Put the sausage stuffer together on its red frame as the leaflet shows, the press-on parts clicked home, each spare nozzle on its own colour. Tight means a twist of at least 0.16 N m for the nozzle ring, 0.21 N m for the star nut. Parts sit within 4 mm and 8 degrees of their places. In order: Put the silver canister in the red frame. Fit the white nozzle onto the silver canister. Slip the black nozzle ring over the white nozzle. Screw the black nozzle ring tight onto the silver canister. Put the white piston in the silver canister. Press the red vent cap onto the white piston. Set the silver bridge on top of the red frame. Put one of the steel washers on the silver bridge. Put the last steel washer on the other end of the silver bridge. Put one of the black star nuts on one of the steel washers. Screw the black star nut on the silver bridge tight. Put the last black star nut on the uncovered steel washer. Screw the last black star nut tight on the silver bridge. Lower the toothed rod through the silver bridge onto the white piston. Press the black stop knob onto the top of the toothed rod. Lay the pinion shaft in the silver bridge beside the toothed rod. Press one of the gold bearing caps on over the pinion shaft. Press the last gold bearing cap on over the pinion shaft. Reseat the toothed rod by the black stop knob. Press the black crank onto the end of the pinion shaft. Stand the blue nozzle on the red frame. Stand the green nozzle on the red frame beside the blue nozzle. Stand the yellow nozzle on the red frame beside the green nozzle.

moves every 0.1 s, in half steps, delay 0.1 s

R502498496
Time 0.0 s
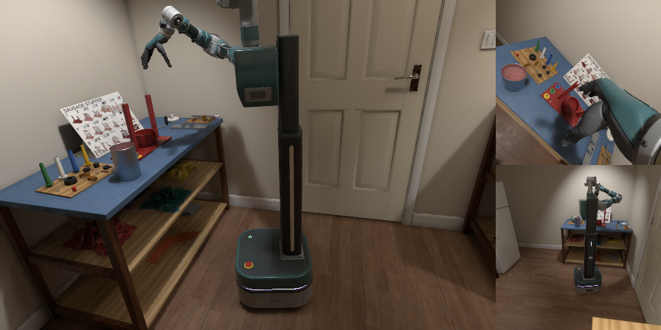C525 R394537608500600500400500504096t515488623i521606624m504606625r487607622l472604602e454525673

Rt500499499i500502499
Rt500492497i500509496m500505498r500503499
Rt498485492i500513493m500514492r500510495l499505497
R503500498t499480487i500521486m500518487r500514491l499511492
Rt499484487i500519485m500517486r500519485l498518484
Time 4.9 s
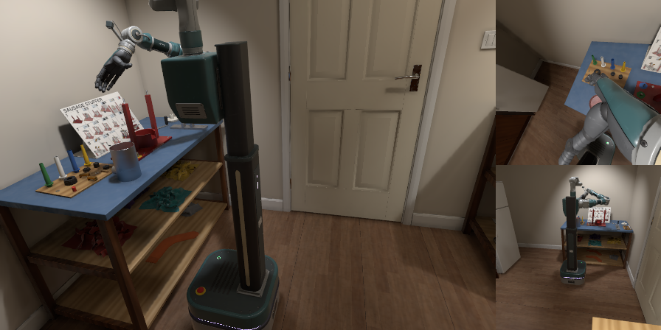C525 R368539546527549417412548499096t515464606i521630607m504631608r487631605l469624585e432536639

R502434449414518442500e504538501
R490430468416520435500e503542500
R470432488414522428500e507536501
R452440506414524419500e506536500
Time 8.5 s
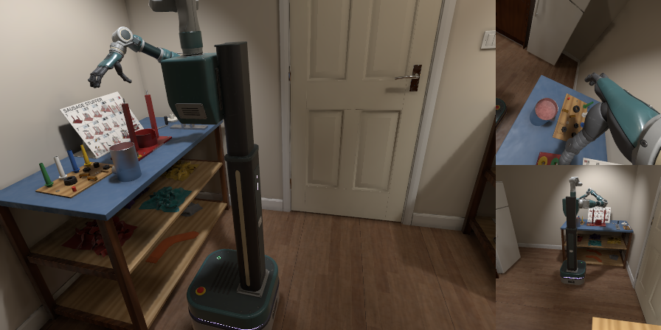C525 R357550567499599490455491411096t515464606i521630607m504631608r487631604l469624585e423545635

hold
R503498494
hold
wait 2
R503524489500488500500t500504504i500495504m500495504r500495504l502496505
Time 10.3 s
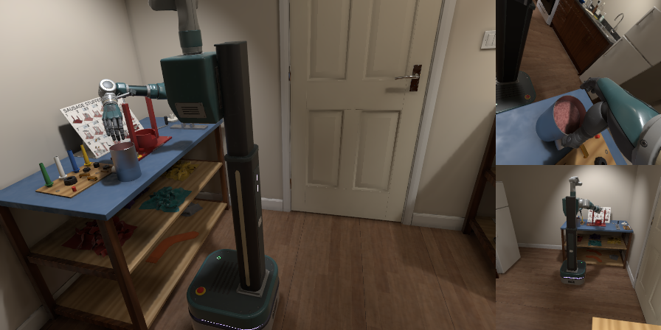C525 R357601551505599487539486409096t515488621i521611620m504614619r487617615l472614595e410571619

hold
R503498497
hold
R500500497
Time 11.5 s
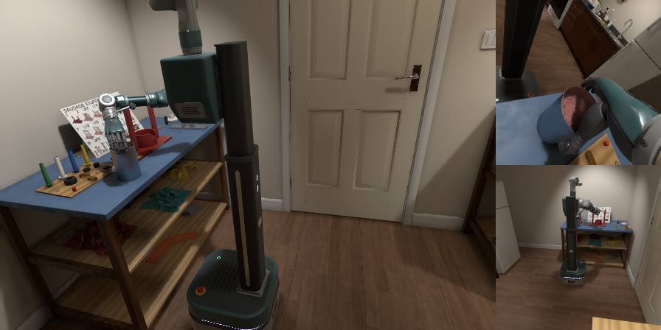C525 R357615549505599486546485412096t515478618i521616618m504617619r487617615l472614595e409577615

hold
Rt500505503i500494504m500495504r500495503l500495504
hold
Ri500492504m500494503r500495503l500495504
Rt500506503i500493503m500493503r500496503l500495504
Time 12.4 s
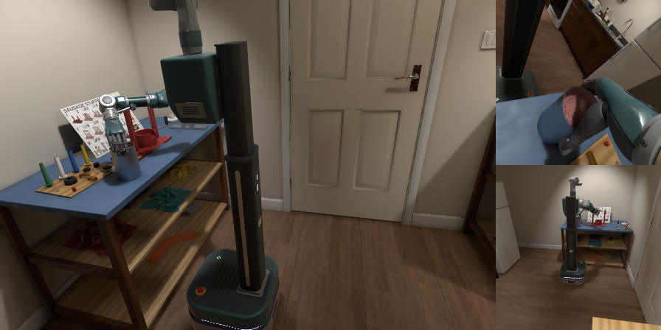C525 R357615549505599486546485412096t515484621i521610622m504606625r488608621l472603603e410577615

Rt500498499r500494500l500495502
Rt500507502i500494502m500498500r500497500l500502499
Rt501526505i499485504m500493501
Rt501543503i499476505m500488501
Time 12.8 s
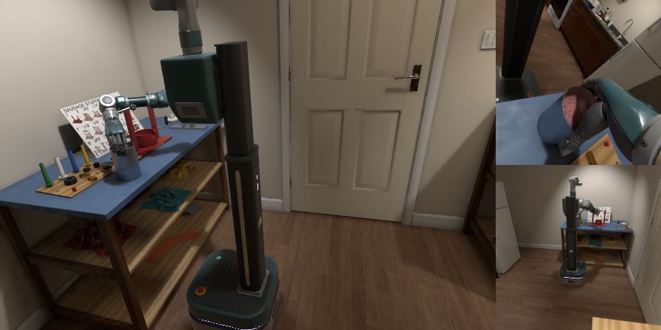C525 R357615548505599486546486412096t515484620i521609622m504603625r488601621l473595607e409577615

Rt501543501i499474505m500485501
Rt501542501i499473505m500482501r500499500
Rr500492501
R501502496
Rt502541500
Rr500496501
hold
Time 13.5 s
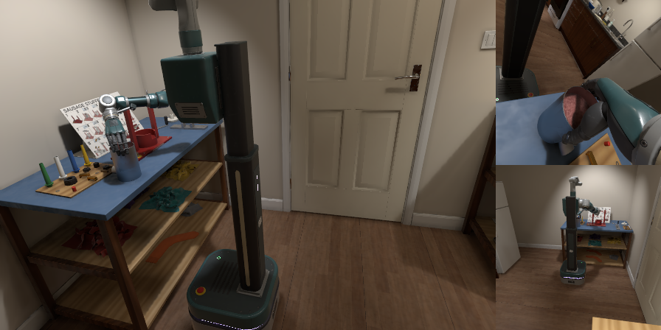C525 R357615549505599486546485412096t515492623i521606623m504603625r487600621l473599605e409577615

R503490497501502501500t501540500r501493501
R503468497501506501500
R506444503501520501500
R509428511500538503500t498539500m501480500r502492501e532472545
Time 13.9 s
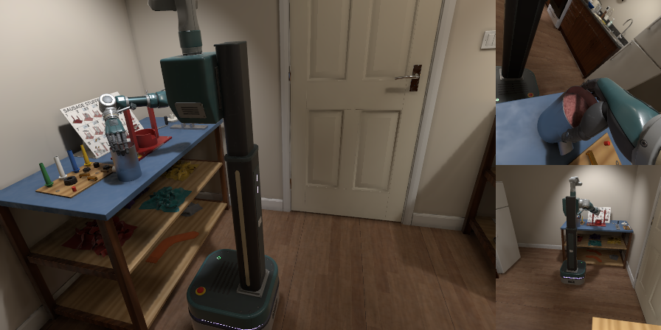C525 R357614549505599487544486412096t517493624i522607623m503605626r487601622l473599605e410577615

R513418524499550501500
R515426531499556501500
R513438535500558500500t498541499i498475504
R512448539500560500500
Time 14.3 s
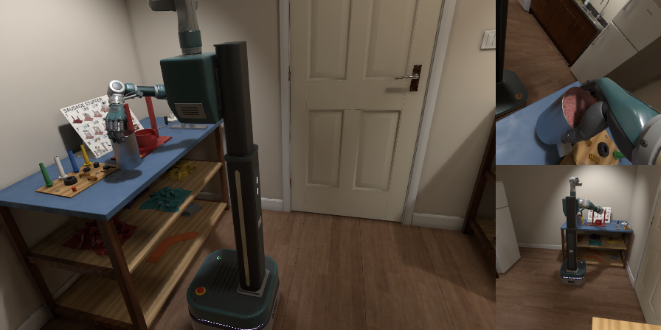C525 R359600554501599486513486402096t517492623i522605624m503603626r487600622l473599605e419572626

R511452547500560500500t497540499m502481499
R513454552500560503500
R514456558501558501500
R512456562500558500500e580458536
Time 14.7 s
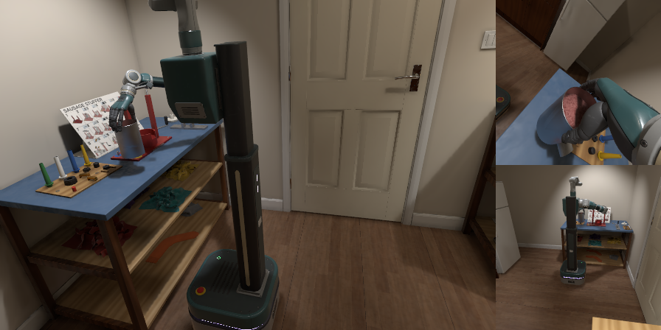C525 R361592564495599486470485406096t516492623i522605624m504603626r487600622l473599605e435566636

R509458568500558500500e581456531
R510462573501560501500t496539499r502492501e580456524
R511466578501560501500e575456517
R508466581500558500500e571458513
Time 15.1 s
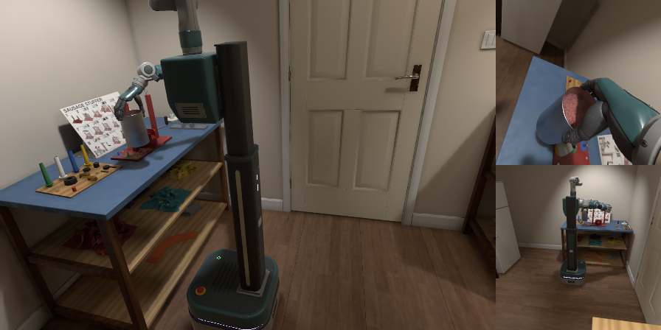C525 R363585579490599489433485427096t516492623i522605624m504603626r487600622l473599605e452558642

R507468582500558500500
R505470583501560501500
R505474583503560500500
R504476585503558500500
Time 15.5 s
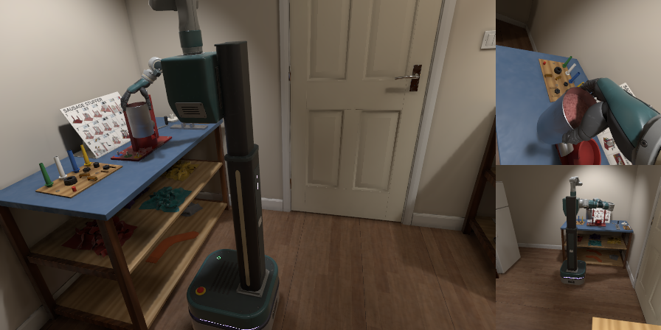C525 R364581597486599494409485462096t515492623i522605624m504603626r487600622l473599605e466550644

R501480582503558500500
R497484578500560500500
R494488572500560500500
R491492567503560500500
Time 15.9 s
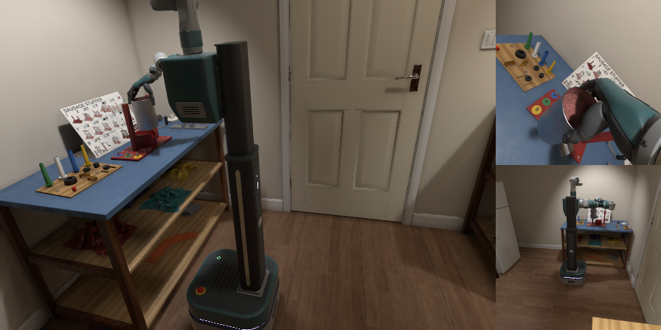C525 R364578615485599499401485504096t514492623i522605624m504604626r487601622l473599605e472546644

R485496558503560500500
R480500553503558500500
R472508548501558499500
R464516546501560499500
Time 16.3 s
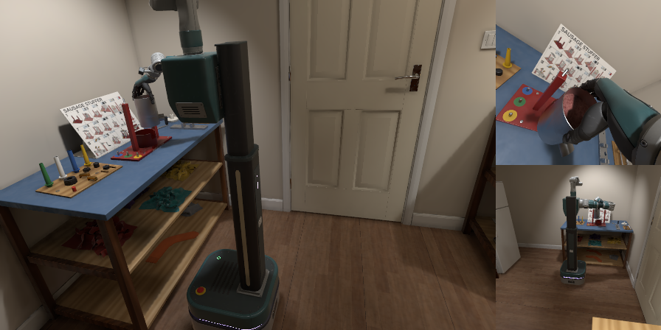C525 R360580629486599505412486545096t514492623i522605624m504604626r487601622l473599605e466549644

R457524542504558499500t498538500i497475504m501481500e418536490
R448530539504554499500e412534484
R450528532501546499500e416532480
R461524523501536499500e435526481
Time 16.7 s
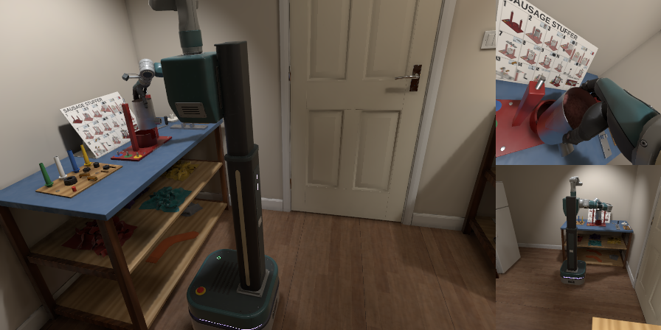C525 R351586640490599509438487577096t514492623i522605624m504603626r487600622l473599605e450557642

R476510513503522500500e457514486
R492498503e479506493
R500490497501502499500e491500497
Re493498499
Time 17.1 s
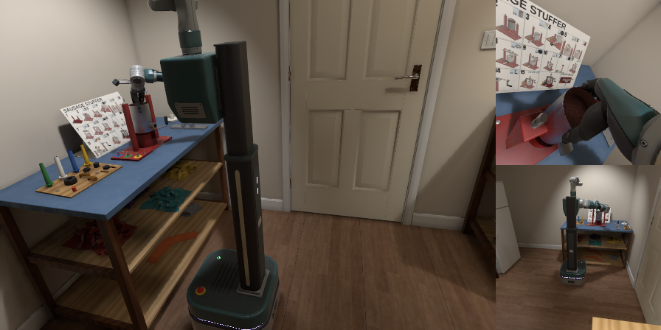C525 R345592644492599511453487587096t515492624i522606623m504604626r487601622l473599605e441561639

R500488494501500499500
hold
hold
hold
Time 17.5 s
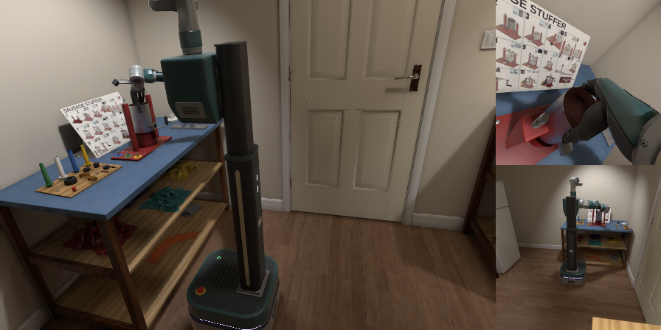C525 R345592644493599511453487587096t515492624i522606623m504604626r487601622l473599605e440561639

Rt498537500i497473504m502480500r503490501
R503488497
hold
R503488497
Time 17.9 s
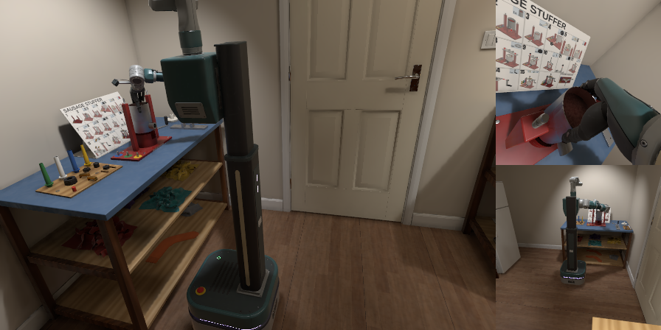C525 R345592644493599511453487587096t516492624i522606623m504604626r488601622l473599605e440561639

hold
Rt496536500
hold
R501490493503496500500
R500492489506494500500
R500494489506496500500
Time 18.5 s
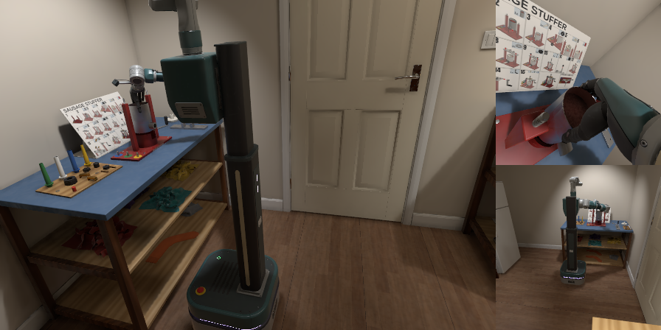C525 R345592643492599512451486586096t516492624i522606623m504604626r488601622l473599605e440561639

hold
R501494496
R503498497
R503500497
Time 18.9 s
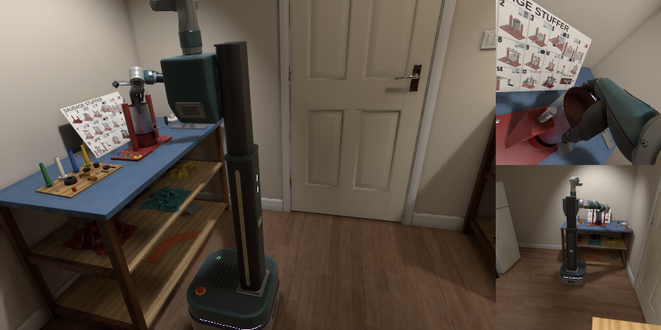C525 R344593643492599513451484586096t516492624i522606623m504604626r488601622l473599605e440561639

R503500497
R503500497
R503500497
R503500497
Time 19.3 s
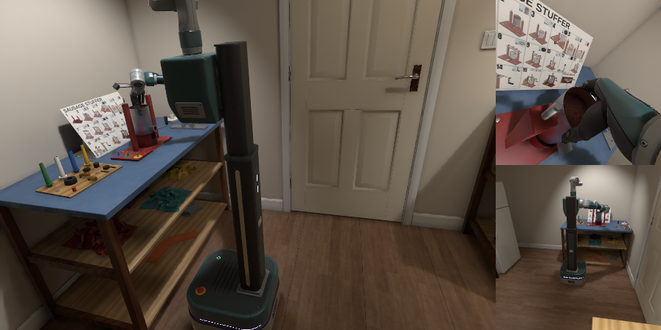C525 R344595643492599513451485586096t516492624i522606623m504604626r488601622l473599605e441562639

R501500496
R501502496
R501500496
R501500496
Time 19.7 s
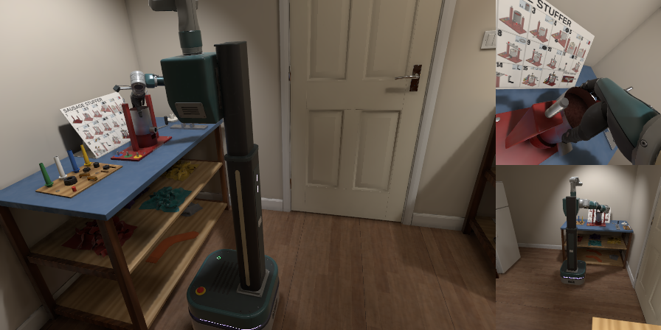C525 R344598643492599513451485586096t516492624i521606623m504604626r488601622l473599605e441563639

R503500497
R504500496
R503500497t495536500r503489502
R501500496
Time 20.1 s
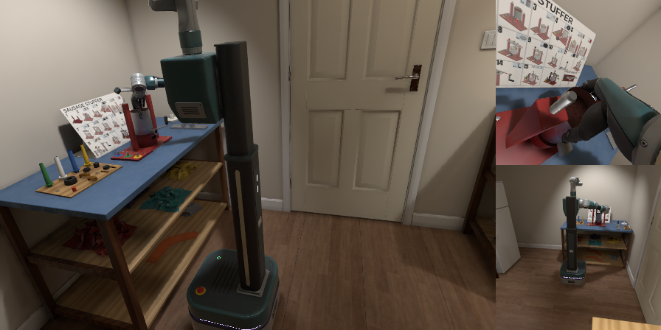C525 R344600643492599513451485586096t516492624i522606623m504604626r488601622l473599605e441564638

R501500496
R501500496r503490502
R503500497
R503500497
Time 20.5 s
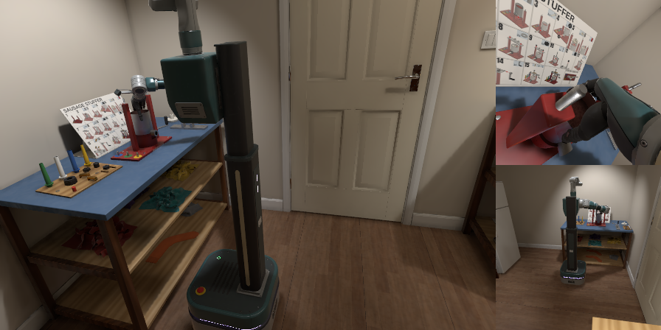C525 R344602643492599514451484586096t516492624i522606623m504604626r488601622l473599605e441565638

R503504497
R501506499
R501490499
hold
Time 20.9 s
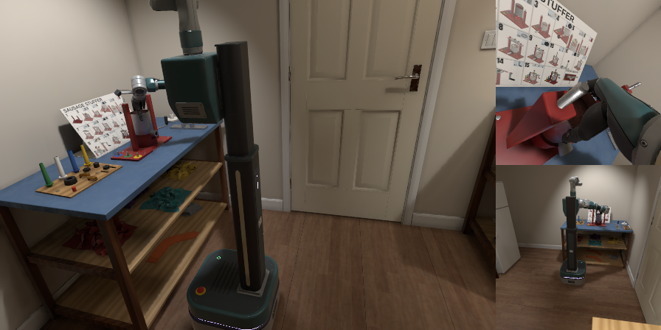C525 R344602643492599514451484586096t515492624i522606623m504604626r488601623l473599605e441565638

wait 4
R503490497
hold
hold
R501490496
R501498496t495531501i497476504m502482500r502492501
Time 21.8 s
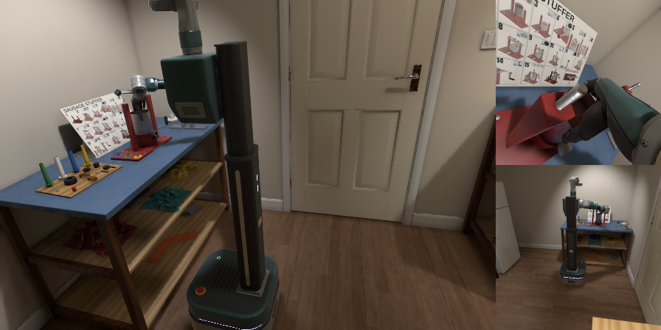C525 R344602643492599514451484586096t515492624i522606623m504604626r488601623l473599605e441565638

Rt498513502i498490503m501493501r501497501l500501500
Rt500499500i500501500m500501500r500501500
Rt500499500i500501500r500501500
Rt500499500i500500499m500501499r500501500l500502499
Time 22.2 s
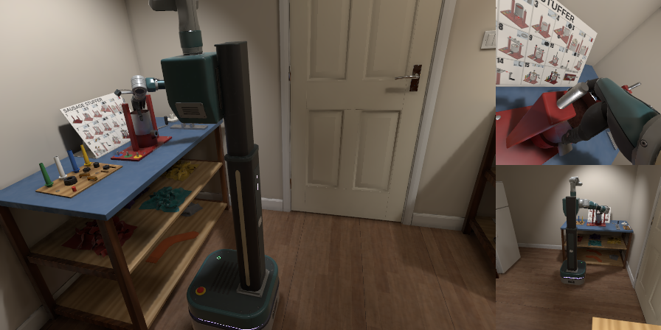C525 R344602643492599514451484586096t515490623i522609623m504606626r488603623l473600605e441565638

Rt500499500i500500499m500502498r500502500l500502499
Rt500498499i500503497m500504497r500505498l500504498
Rt500489495i499512492m500511493r500510495l500508494
Rt500486493i499511494m500509495r500510495
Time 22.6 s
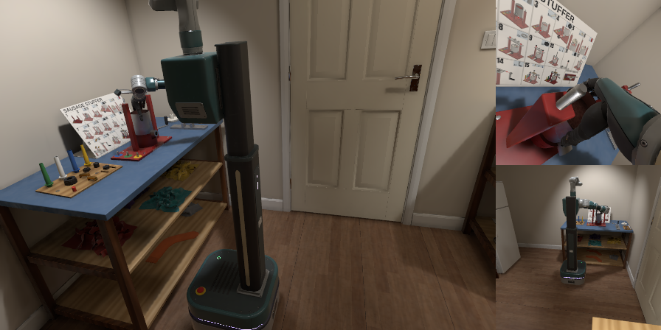C525 R344602643492599514451484586096t516487622i522610621m504609623r488607621l473603603e441565638

Rt500493496i499506497m500504498r500507496
R501498499i500499501
R501480499t500503501i500496503l499504497
R503458497t503501500i500496503
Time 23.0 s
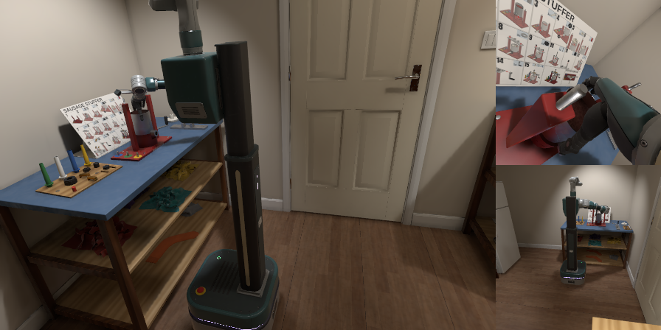C525 R344602643493599514451485586096t515478618i521618617m504616620r488615617l473607601e441565638

R503440497t500501500
R503436497t499500500l499504497
R501452499
hold
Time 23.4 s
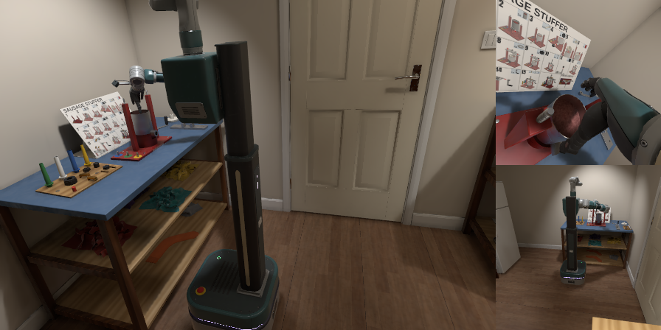C525 R344590643492599514451484586096t516479618i521615619m504615620r488616616l473608600e440562639

Rl499504497
hold
R501498496
R501498496
hold
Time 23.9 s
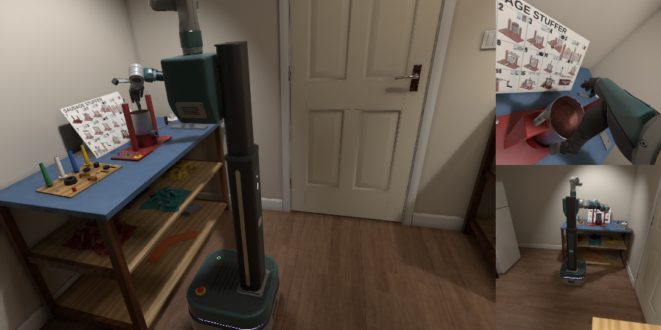C525 R345589643492599514451484586096t515479618i521615619m504615620r488616616l472611598e440561639

R500500497
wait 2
R501498496
hold
Rl499503498
Rt500501501i501498501m500499501r500495501
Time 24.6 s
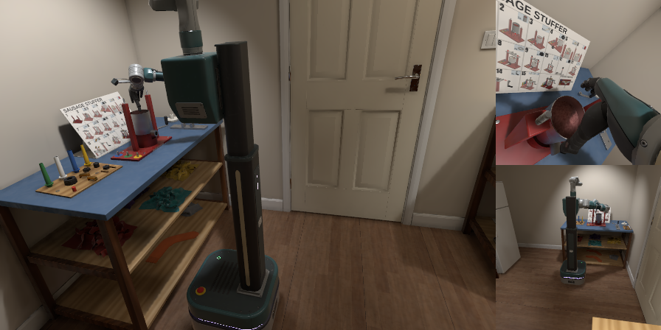C525 R344589643492599514451484586096t515479618i521615619m504615620r488616616l472611598e439562639

Rt500504503i502495503m501496502r499470503l501486507
Rt500508505i502492505m501493504r501434481l504449507
Rt500508504i502493504m502493504r502434455l507430482
Rm501495503r502461449l505447458
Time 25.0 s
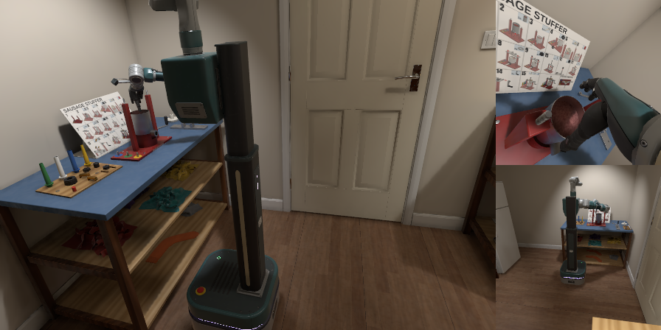C525 R344589643492599514451484586096t515482621i523611622m505612622r488579617l473591606e439562639

Rl503479459
Rr501499490l500498480
Rr500500498l501500496
R498496490500496500500t500504501i500496501m500495500r500500499l501500497
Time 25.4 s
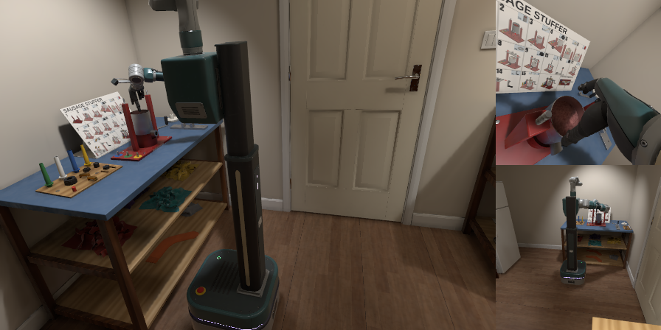C525 R344589643492599514451484586096t515487623i524606624m506607625r490540567l478539563e439562639

R488494472500486500500t500510501i500490501m500490500
R481482454500474497500t500511501i500488501m500488500
R485458441499462496500t500513500i500488500m500488500
R489438434497454494500t500512500i500489500m500488500e497476506
